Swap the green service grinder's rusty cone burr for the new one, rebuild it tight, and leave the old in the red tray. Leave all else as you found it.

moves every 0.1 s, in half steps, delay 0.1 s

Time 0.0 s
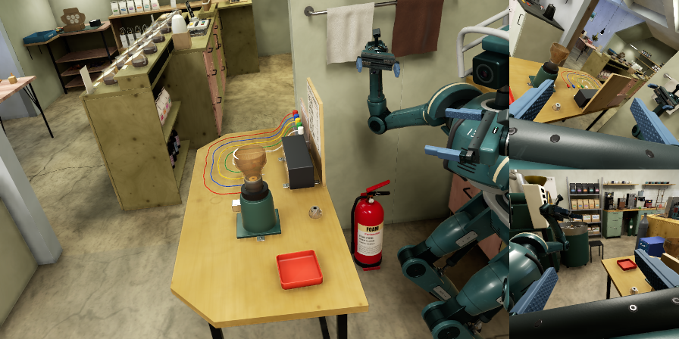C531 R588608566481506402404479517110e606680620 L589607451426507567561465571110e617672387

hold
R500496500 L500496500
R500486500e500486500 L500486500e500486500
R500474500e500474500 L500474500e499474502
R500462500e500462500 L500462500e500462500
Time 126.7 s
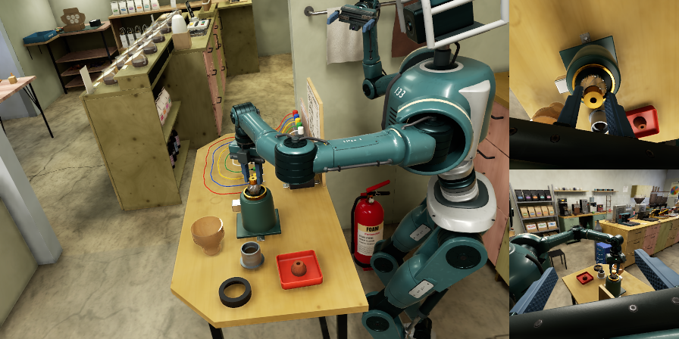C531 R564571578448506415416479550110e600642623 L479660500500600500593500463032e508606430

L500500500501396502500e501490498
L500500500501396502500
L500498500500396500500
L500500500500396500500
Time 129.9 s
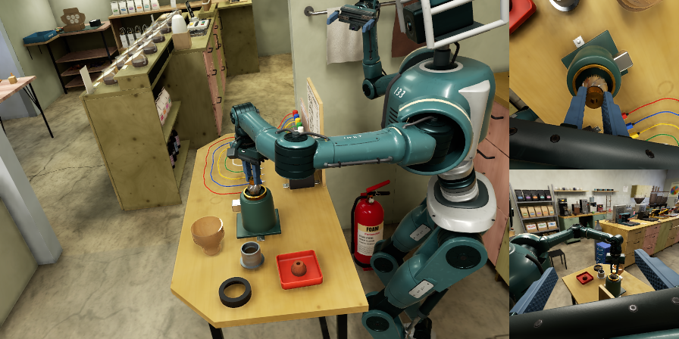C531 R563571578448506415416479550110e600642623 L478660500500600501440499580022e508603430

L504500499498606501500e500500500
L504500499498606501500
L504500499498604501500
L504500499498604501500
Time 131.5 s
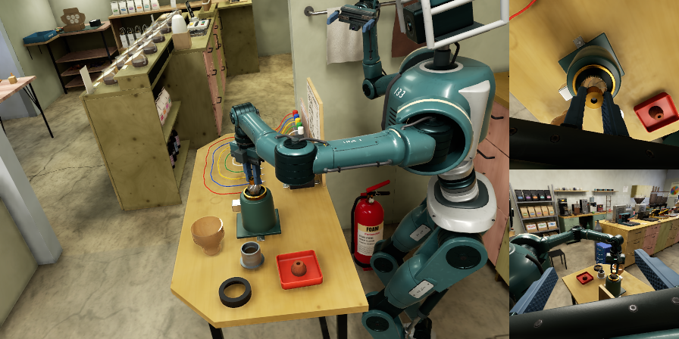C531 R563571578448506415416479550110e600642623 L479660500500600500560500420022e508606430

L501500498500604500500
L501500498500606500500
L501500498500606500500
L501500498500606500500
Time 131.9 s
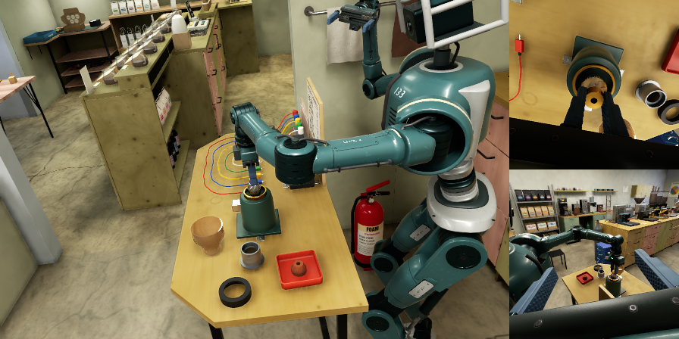C531 R563571578448506415416479550110e600642623 L479660500500600500496500400022e508606430

L501500498500604500500
L502500499500592500500
L502500499500576500500
L502500499500546500500
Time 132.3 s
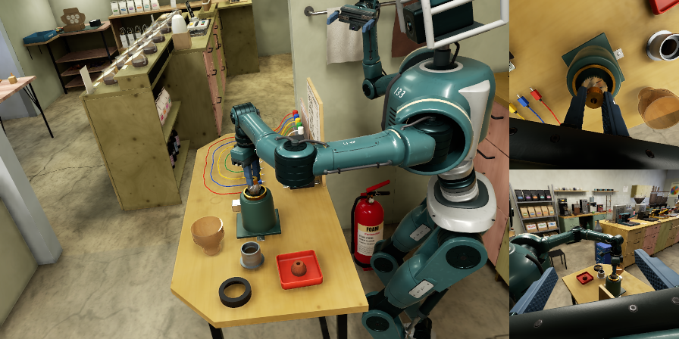C531 R563571578448506415416479550110e600642623 L479660500500600500428500431022e508607430

L502500499500520500500
hold
hold
L502500499500500500510
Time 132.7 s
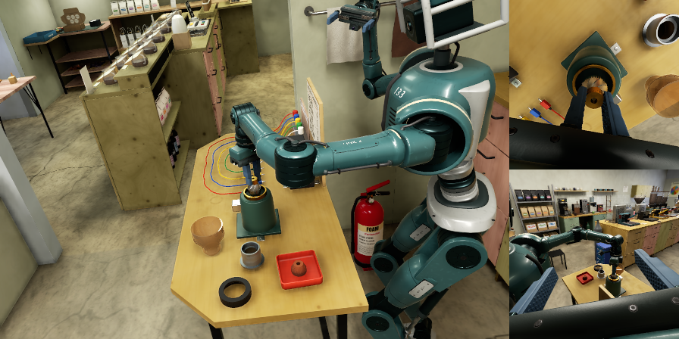C531 R563571578448506415416479550110e600642623 L478660500500600500422500437022e508607430

hold
hold
hold
L498500501500498500500
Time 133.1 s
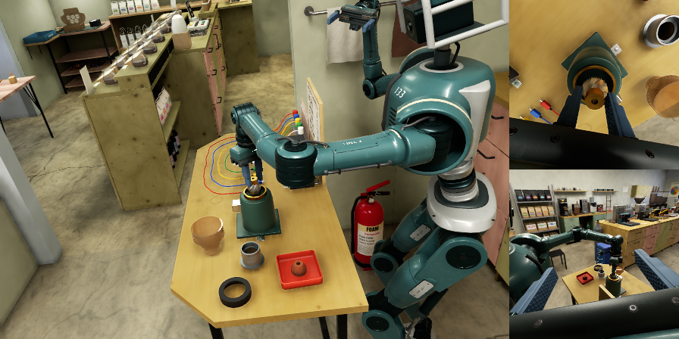C531 R564571578448506415416479550110e600642623 L479660500500600500422500437032e508607430

L500500500500476500500
L500500500500448500500e501492498
L500500500500422500500
L498500501500402500500
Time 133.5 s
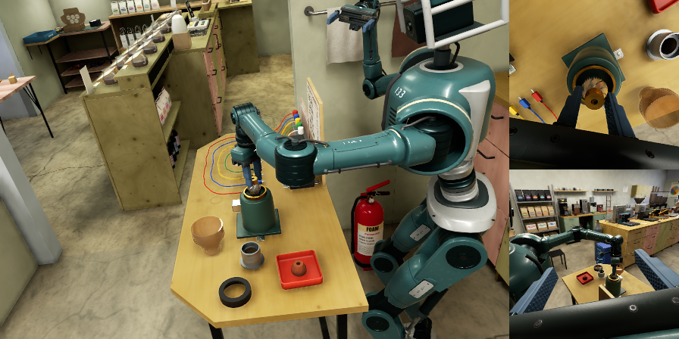C531 R563571578448506415416479550110e600642623 L479660500500600500442500419032e508607430

L500500500500392500500
L500500500500390500500
L500500500500390500500
L500500500501390502500
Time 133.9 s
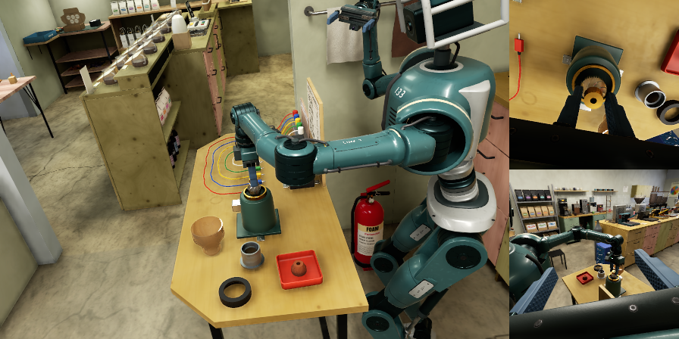C531 R564571578448506415416479550110e600642623 L479660500500600500528500404032e508607430

L500500500501390502500e501490498
L500500500500390500500
L500500500500390500500
L500500500500390500500
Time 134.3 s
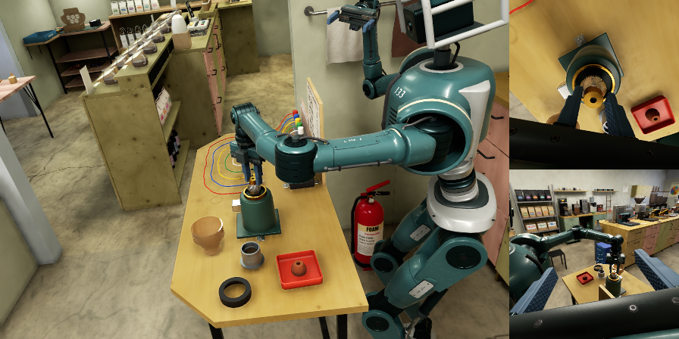C531 R564571578448506415416479550110e600642623 L479660500500600500584500446032e508605430

L500500500500390500500
L500500500500390500500
L500500500500390500500
L500500500501390502500e501492498
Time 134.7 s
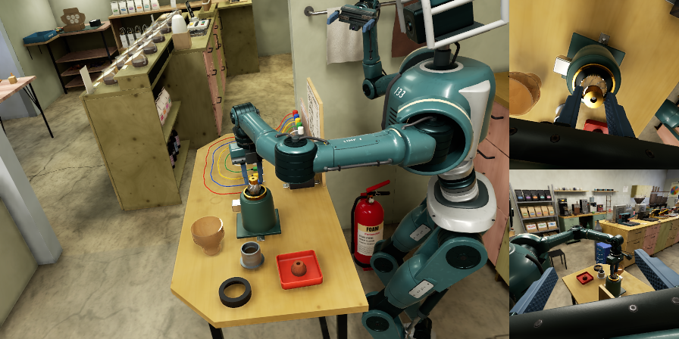C531 R563571578448506415416479550110e600642623 L479660500500600500594500535032e508605430

L500500500501404502500
L500500500500422500500
L500500500500452500500
L500500500500482500500
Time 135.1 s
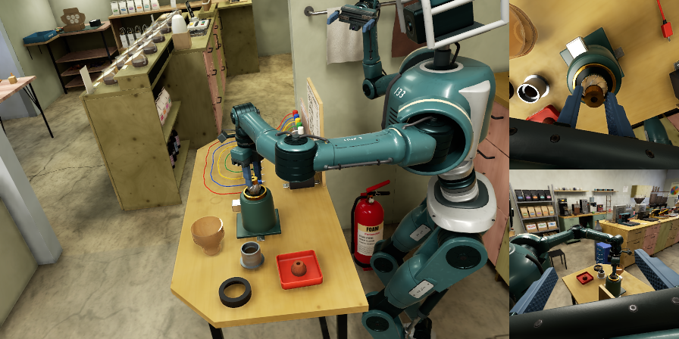C531 R564571578448506415416479550110e600642623 L479660500500600500561500579032e508604430

hold
hold
L500500500500500500468
hold
hold
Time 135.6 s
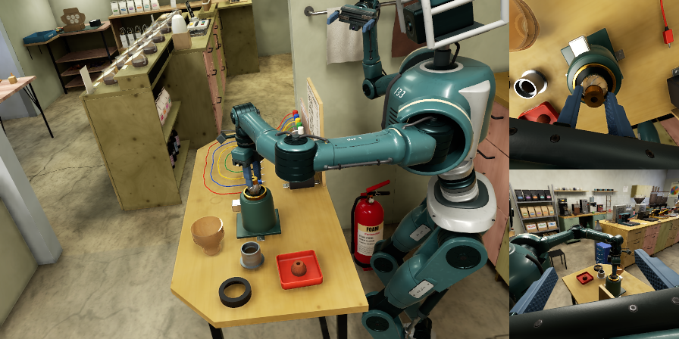C531 R563571578448506415416479550110e600642623 L479660500500600500558500582026e508604430

hold
L500500500500510500500
L500500500500536500500
L500500500500562500500
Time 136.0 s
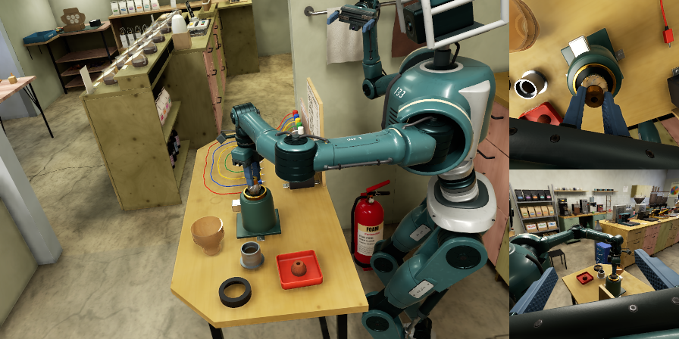C531 R563571578448506415416479550110e600642623 L479660500500600500560500580024e508604430

L500500500500582500500
L500500500500594500500
L500500500500600500500
L502500499500602500500e500496500
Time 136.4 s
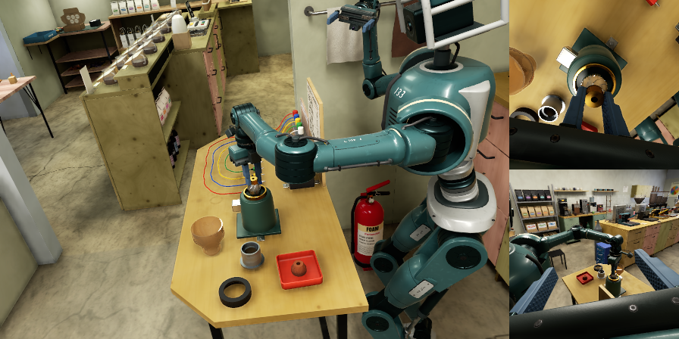C531 R563571578448506415416479550110e600642623 L479660500500600500594500535024e508605430

L502500501500602500500
L502500501500594500500
L502500501499576498500
L502500501500558500500
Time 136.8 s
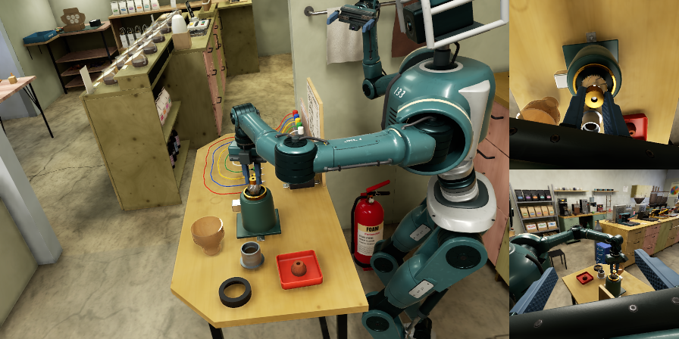C531 R563571578448506415416479550110e600642623 L478660500500600500590501456024e508605430

L504500501500542500500
L504500501498534501500
L504500501498530501500
L504500501500530500500
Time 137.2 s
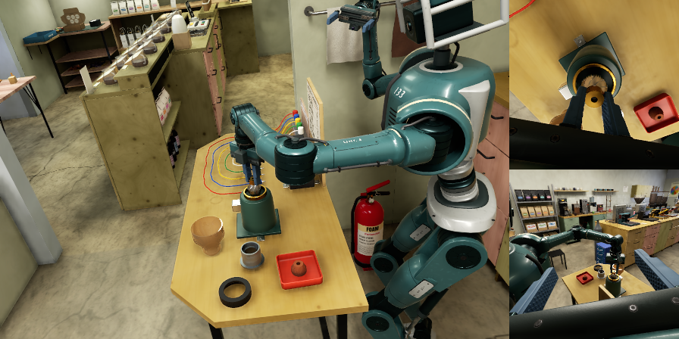C531 R563571578448506415416479550110e600642623 L478660500500600500574501432024e508606430

L504500501500530500500
L504500499500530500500
L504500499500530500500
L504500499498530501500
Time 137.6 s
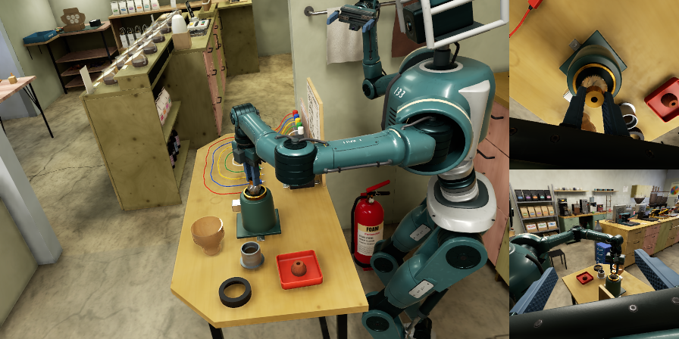C531 R563571578448506415416479550110e600642623 L478660500500600501554501416024e508606430

L504500499498530501500
L504500499499530498500
L504500499499530498500
L504500499500528500500
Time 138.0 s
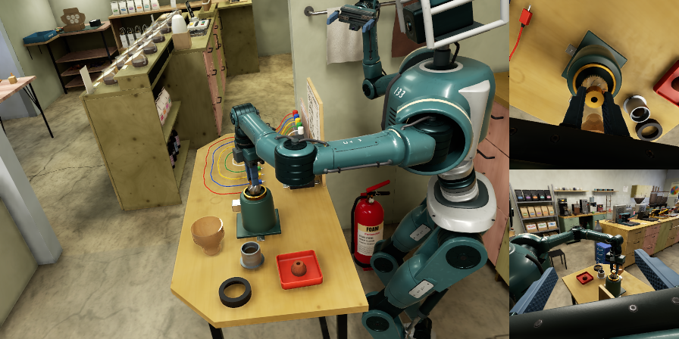C531 R563571578448506415416479550110e600642623 L478660500500600500537501407024e508606430

L500500500500492500500
hold
hold
hold
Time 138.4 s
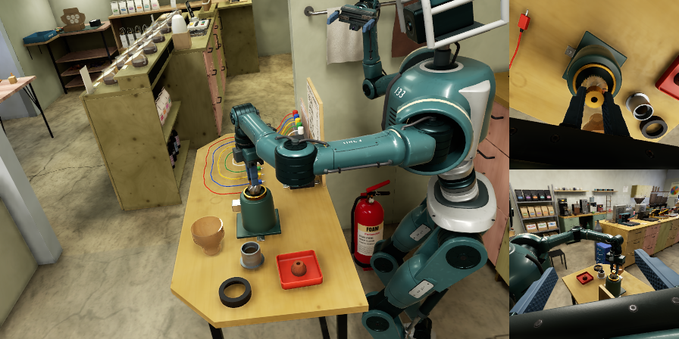C531 R564571578448506415416479550110e600642623 L478660500499600500534501406024e508607430

hold
L500500500500512500500
L500500500500526500500
L500500500500522500500
hold
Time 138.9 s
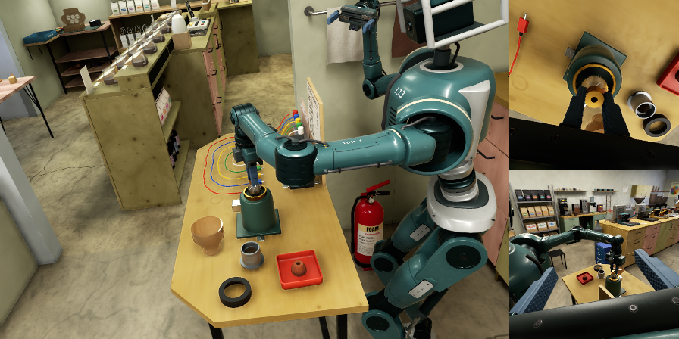C531 R563571578448506415416479550110e600642623 L478660500500600501525501403024e508607430

L502500499500506500500
hold
L502500499500504500540
L500500500500504500540
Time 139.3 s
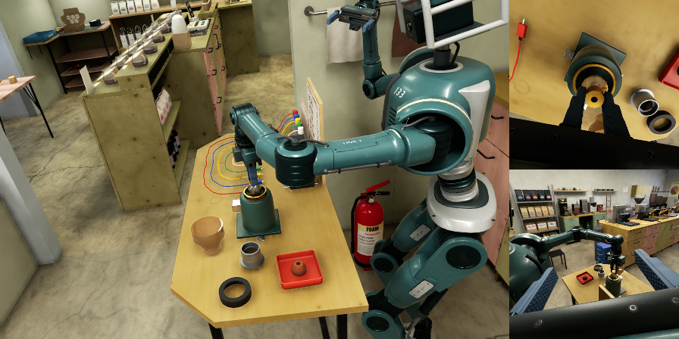C531 R563571578448506415416479550110e600642623 L478660500500600501524501403024e508607430

L500500500500504500540
L500500500500502500540
L500500500500500500534
hold
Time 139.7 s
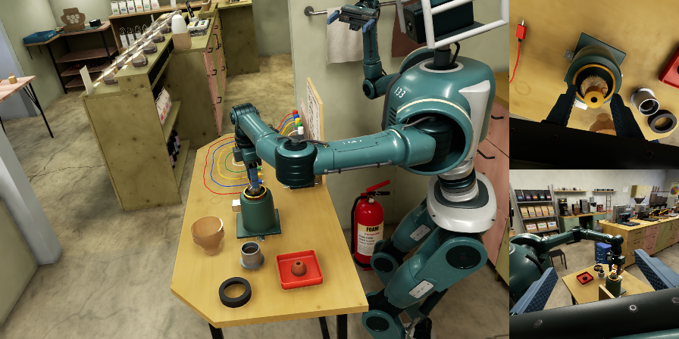C531 R563571578448506415416479550110e600642623 L478660500500600500522501403053e508607430

hold
hold
L500496500
L500482500
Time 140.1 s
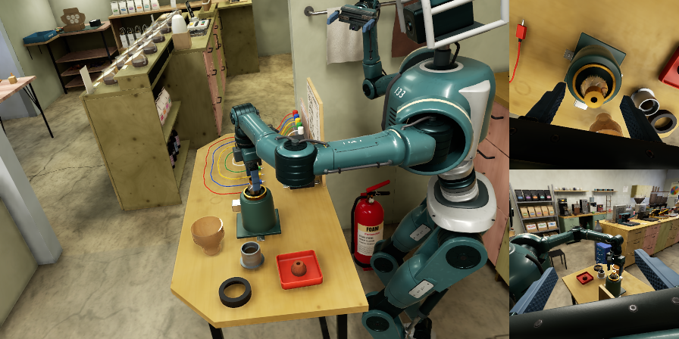C531 R563571578448506415416479550110e600642623 L478660500500600500523501403078e508607430

L499468498500498500500
L499460490501482502500
L496464478502462506500
L493488460502438508500
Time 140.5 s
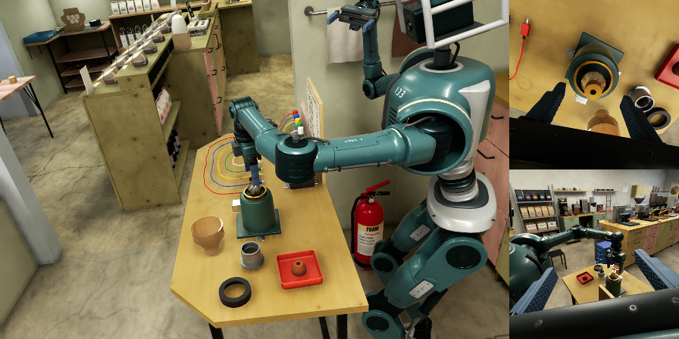C531 R563571578448506415416479550110e600642623 L478653498498600501532501405078e508604428

L493512444505420509500
L492528442507410511500
L492534446509404512500e521506447
L491536453511402511500e520508453
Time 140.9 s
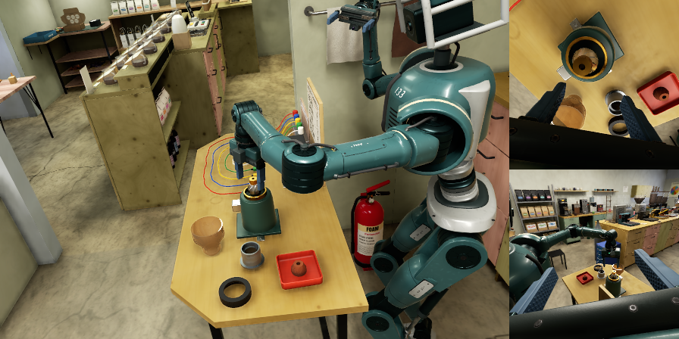C531 R563571578448506415416479550110e600642623 L477655488491600501574507434078e511605419

L492536455513402511500
L492536457517402510500
L493536458520402511500
L493536458522404511500
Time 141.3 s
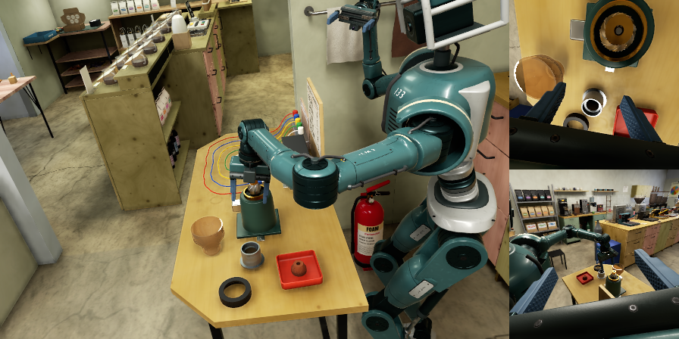C531 R563571578448506415416479550110e600642623 L475663478482598502598518502078e516608409

L495538458524404510500
L494540456525404510500
L492544455528404511500
L491546453530408510500e530514465
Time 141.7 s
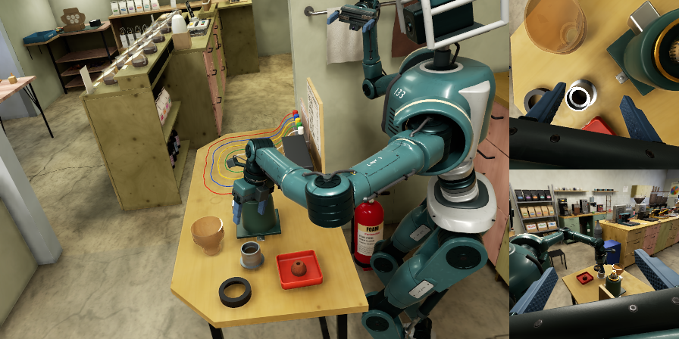C531 R564571578448506415416479550110e600642623 L474672469473596503570518569078e522613400

L493548452529416509500
L495540460522438506500
L498530469514460505500
L498516484507480502500
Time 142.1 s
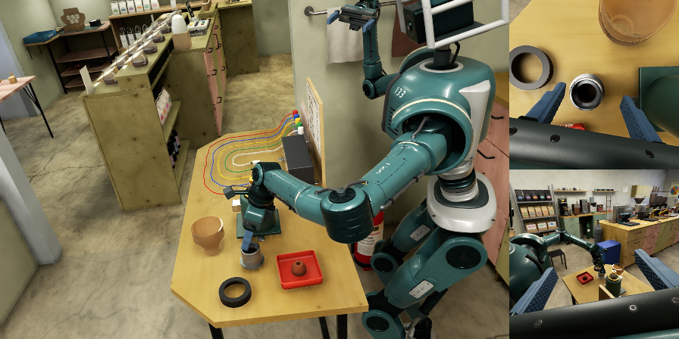C531 R564571578448506415416479550110e600642623 L472682459465594503517503598078e528616393

hold
hold
hold
L498510501
L498524501
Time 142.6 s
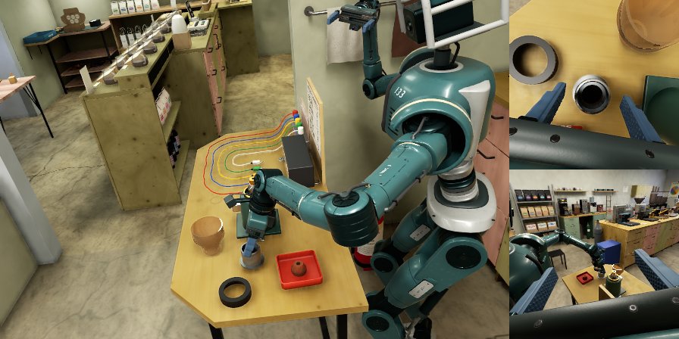C531 R563571578448506415416479550110e600642623 L472684457464593503508500600078e529617392

L500540500
L501546502
L500540500
L500530500
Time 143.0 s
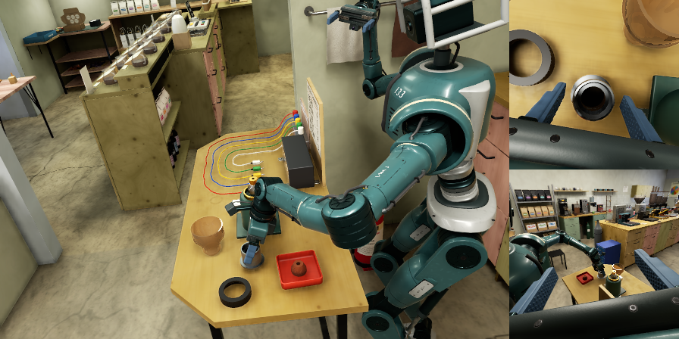C531 R563571578448506415416479550110e600642623 L472692458464593503508500600078e528620394

L500516500
hold
hold
L500500500500500500468
hold
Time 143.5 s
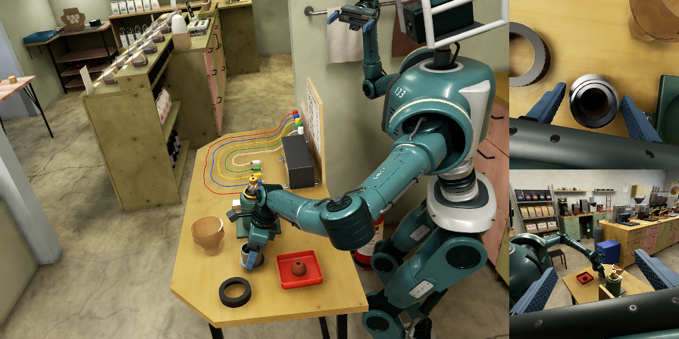C531 R564571578448506415416479550110e600642623 L471695458464593503508500600078e528621394

hold
hold
hold
hold
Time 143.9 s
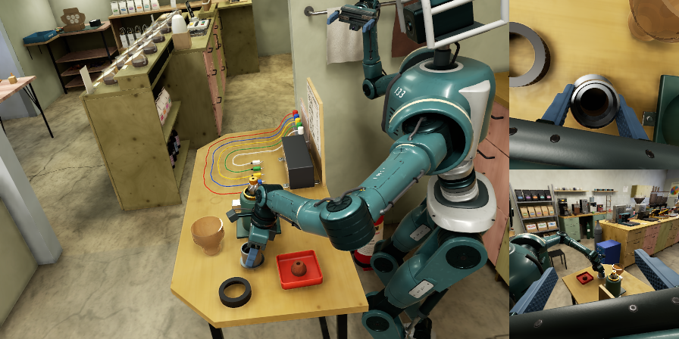C531 R563571578448506415416479550110e600642623 L471695458464593503508500600055e528621394

L500496500
L500482500
L501460502500502500500
L500434508500506500500
